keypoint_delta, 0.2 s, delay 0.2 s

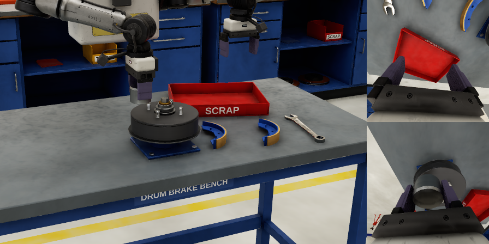R -111 496 1508, 0 100 0, -40 0 91, 57. L 185 454 1812, 0 100 0, -91 0 -41, 94. Base. Camera 682, 1 36 93, 100 -1 0

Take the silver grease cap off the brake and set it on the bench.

R436575442495501508503501490 L500500500 B500500500
